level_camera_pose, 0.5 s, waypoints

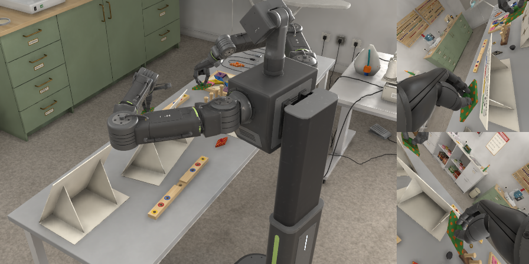R 9 911 1707, 0 100 0, -94 0 35, 9, tips 13 27 105, 20 49 105, 6 48 105, -9 35 51, -18 34 46. L -206 911 1498, 0 100 0, 33 0 -94, 8, tips 13 -28 105, 21 -47 106, 5 -50 106, -9 -34 51, -18 -34 47. Base. Camera 1249, 0 56 83, 100 1 0
R502728677500600500406500535009t500500500i500500500m500500500r500500500l500500500 L449728624500600500533500406008t500500500i500500500m500500500r500500500l500500500 B500500500

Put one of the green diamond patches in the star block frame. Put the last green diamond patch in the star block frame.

R503728677500600500406500535000t500505499i500498500m500499499r501500501l500499501 L449728625500600500533500406000t501494498i499503498m500504499 B526371392
